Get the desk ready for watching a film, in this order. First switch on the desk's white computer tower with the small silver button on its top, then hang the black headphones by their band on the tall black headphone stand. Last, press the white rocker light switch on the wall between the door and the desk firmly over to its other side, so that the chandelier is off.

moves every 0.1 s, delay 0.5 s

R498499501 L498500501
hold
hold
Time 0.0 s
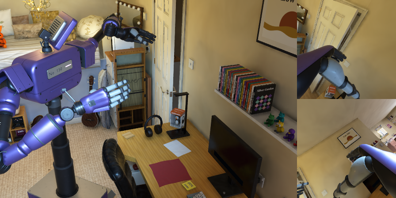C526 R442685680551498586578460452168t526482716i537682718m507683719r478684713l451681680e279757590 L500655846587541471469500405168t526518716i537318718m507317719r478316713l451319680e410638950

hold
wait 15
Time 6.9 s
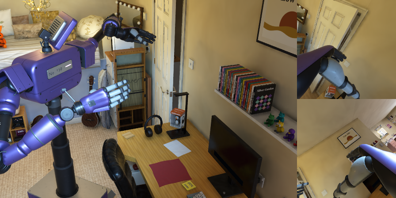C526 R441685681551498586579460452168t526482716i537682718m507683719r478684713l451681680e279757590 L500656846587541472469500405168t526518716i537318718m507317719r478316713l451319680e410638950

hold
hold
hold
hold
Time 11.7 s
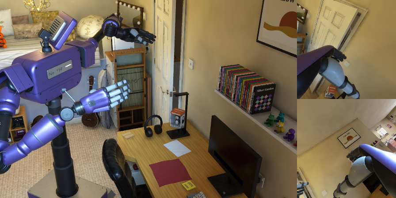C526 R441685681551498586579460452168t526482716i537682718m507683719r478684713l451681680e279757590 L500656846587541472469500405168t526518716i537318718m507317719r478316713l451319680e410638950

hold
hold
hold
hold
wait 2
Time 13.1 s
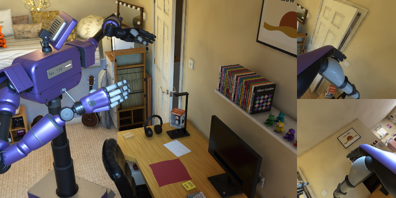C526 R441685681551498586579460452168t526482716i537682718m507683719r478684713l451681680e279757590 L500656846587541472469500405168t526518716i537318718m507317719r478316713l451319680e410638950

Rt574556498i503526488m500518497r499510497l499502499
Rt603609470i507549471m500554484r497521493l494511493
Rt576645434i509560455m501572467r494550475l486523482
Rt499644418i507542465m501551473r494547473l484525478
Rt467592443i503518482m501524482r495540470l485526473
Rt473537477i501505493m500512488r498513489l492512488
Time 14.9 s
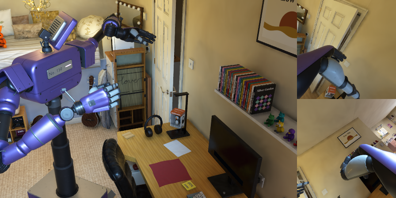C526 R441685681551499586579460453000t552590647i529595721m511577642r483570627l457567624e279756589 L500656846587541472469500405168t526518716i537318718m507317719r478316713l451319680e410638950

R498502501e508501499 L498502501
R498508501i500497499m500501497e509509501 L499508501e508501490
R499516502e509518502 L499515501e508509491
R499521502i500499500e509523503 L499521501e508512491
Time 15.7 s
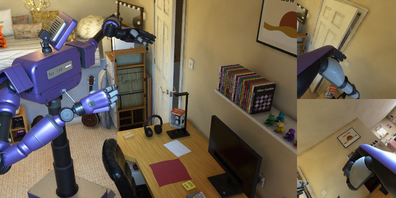C526 R441687680551499586579460453000t537577640i530585718m511576631r483570616l461568604e279760591 L500657846587541472469500405168t526518716i537318718m507317719r478316713l451319680e411640950

R498518502e509518498 L498517501e506510490
R498519502e509518498 L498518501e506511491
R499520501e508519499 L499520501e506512491
R499519501e508519499 L499519502e507512491
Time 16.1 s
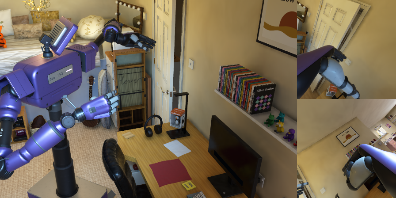C526 R442696680551499586579460453000t537577640i530583718m511576630r483570616l461568604e279772593 L500667846587541472469500405168t526518716i537318718m507317719r478316713l451319680e411649950

R499518502e508519499 L498518502e506511491
R498514502e511519499 L498514501e505509491
R497507502e511514499 L498507501e505504490
L498500501
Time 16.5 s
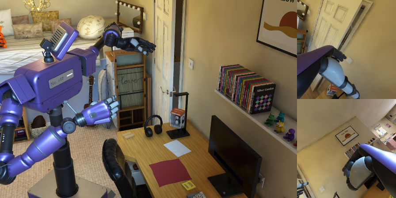C526 R441706681551499586579460452000t537577640i530582717m511576630r483570616l461568604e280783594 L500677845587541471469500405168t526518716i537318718m507317719r478316713l451319680e411658950

hold
hold
hold
hold
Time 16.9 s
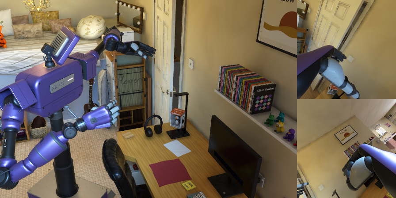C526 R441714680551498586579460452000t537577640i530582717m511576630r483570616l461568604e281794595 L500685846587541471469500405168t526518716i537318718m507317719r478316713l451319680e411667950

hold
hold
hold
hold
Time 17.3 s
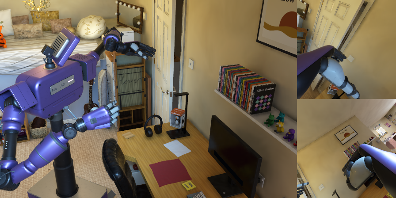C526 R441714681551498586579460453000t537577640i530582717m511576630r483570616l461568604e282796596 L500685846587541472469500405168t526518716i537318718m507317719r478316713l451319680e411668950

hold
L498499501
hold
hold
hold
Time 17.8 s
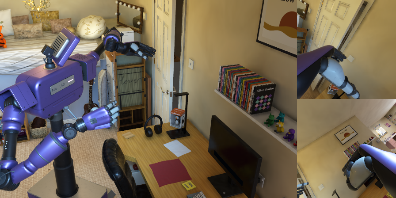C526 R441715681551498586579460452000t537577640i530582717m511576630r483570616l461568604e282796596 L500685846587541472469500405168t526518716i537318718m507317719r478316713l451319680e411668950

hold
hold
hold
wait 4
R497503506505497502500
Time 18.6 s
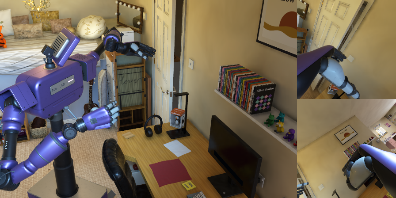C526 R441715681551498586579460453000t537577640i530582717m511576630r483570616l461568604e282796596 L500685846587541472469500405168t526518716i537318718m507317719r478316713l451319680e411668950

R495508512510493505500
R492514517514490507500
R490517521518488508500
R489519525521487510500
R488519528521486511500
R488515527518488511500
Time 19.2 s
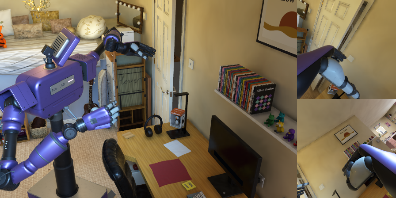C526 R441715681550497587580463453000t537577640i530582717m511576630r483570616l461568604e282796596 L500685846587541472469500405168t526518716i537318718m507317719r478316713l451319680e411668950

R490513522515490510500e507463477
R489513524514490510500e512446465
R488516523516490512500
R486519527518488514500
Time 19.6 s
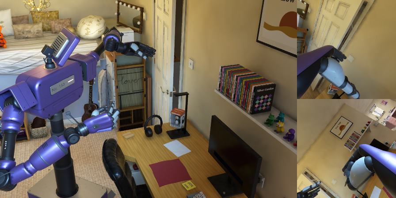C526 R437721690536478591591485461000t537577640i530582717m511576630r483570616l461568604e278796595 L500685846587541472469500405168t526518716i537318718m507317719r478316713l451319680e411668950

R484519531520487514500
R484519531520488515500
R484519532519488515500
R484518531520487515500
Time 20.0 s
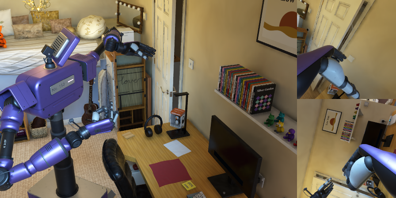C526 R432727699525457587597508475000t537577640i530582717m511576630r483570616l461568604e277788589 L500685846587541472469500405168t526518716i537318718m507317719r478316713l451319680e411668950

R484518531520487515500
R484518531519488515500
R484517531519488515500
R484517531519487515500
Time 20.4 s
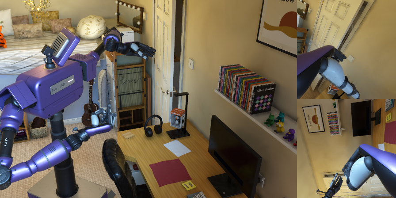C526 R426735708523435573595533498000t537577640i530582717m511576630r483570616l461568604e279786588 L500685846587541472469500405168t526518716i537318718m507317719r478316713l451319680e411668950

R485518530519487516500e513507507
R485518529519488516500e512507507
R485519530518487516500e511507508
R486520529518487517500e510507507
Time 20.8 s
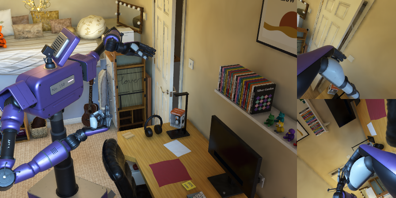C526 R421742718528422556584548525000t537577640i530582717m511576630r483570616l461568604e280793593 L500685846587541472469500405168t526518716i537318718m507317719r478316713l451319680e411668950

R488523528517487517500
R489525527516487517500
R490528526516487518500
R490530526516486519500
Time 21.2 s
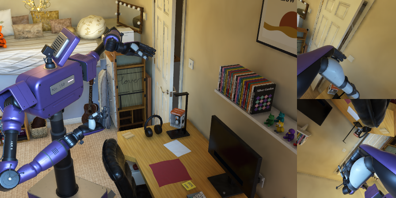C526 R415751730543416532562553558000t537577640i530582717m511576630r483570616l461568604e282800599 L500685846587541472469500405168t526518716i537318718m507317719r478316713l451319680e411668950

R491533525515486519500
R493536523515487519500
R494541522515488520500
R495545521514488520500
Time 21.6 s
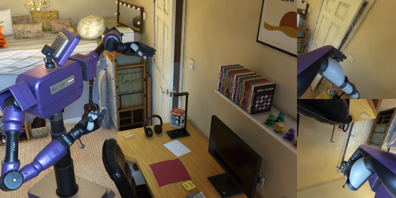C526 R411762740560422518535546582000t537577640i530582717m511576630r483570616l461568604e283806604 L500685846587541472469500405168t526518716i537318718m507317719r478316713l451319680e411668949

R496548518514489520500e526490494
R497551516514490521500
R499554513514491521500
R500555511514492521500
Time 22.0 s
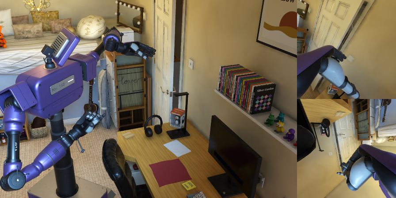C526 R408778750579439512506528596000t537577640i530582717m511576630r483570616l461568604e285808607 L500685846587541472469500405168t526518716i537318718m507317719r478316713l451319680e411668950

R500556510514494520500
R501556508514496519500
R501556508514498519500
R501557508513499519500
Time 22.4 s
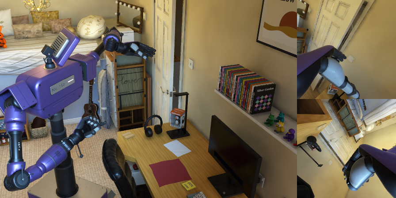C526 R407801759592464514486502599000t537577640i530582717m511576630r483570616l461568604e291808607 L500685846587541472469500405168t526518716i537318718m507317719r478316713l451319680e411668950

R500557509513500518500
R500557508513502518500
R500557510514503518500e505518525
R500556512514504518500e504520528
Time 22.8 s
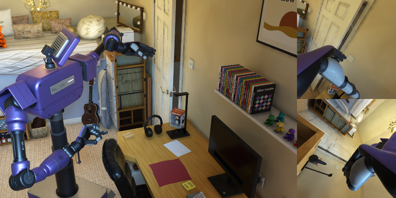C526 R408827763598489518479473594000t537577640i530582717m511576630r483570616l461568604e298808610 L500685846587541472469500405168t526518716i537318718m507317719r478316713l451319680e411668950

R501556513514506518500e500522532
R502557514514507518500
R504556515515508518500
R507555517515509518500
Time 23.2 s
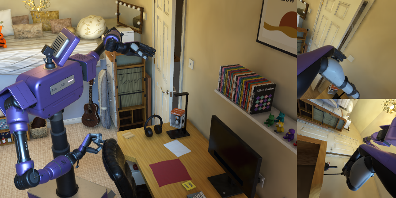C526 R408854766597511520489448585000t537577640i530582717m511576630r483570616l461568604e301814618 L500685846587541472469500405168t526518716i537318718m507317719r478316713l451319680e411668950

R512553519515511519500
R516552521515512520500
R522549523515513520500
R528544524514514520500
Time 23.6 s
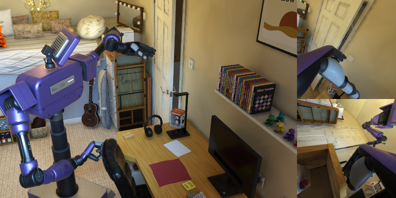C526 R409880772593531520509428569000t537577640i530582717m511576630r483570616l461568604e302824632 L500685846587541472469500405168t526518716i537318718m507317719r478316713l451319680e411668950

R533537525512514520500
R534530525510512520500e511507552
R532521524508510517500e514502545
R529514521506509515500e514500539
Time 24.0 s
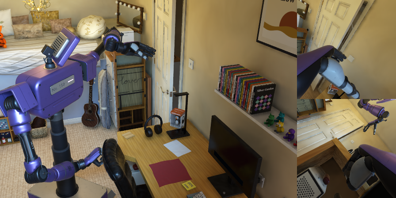C526 R414905780585549519537418545000t537577640i530582717m511576630r483570616l461568604e301834654 L500685846587541472469500405168t526518716i537318718m507317719r478316713l451319680e411668949

R522509517504507512500e511499531
R516505512503504509500
R508502506501502505500
R502499502
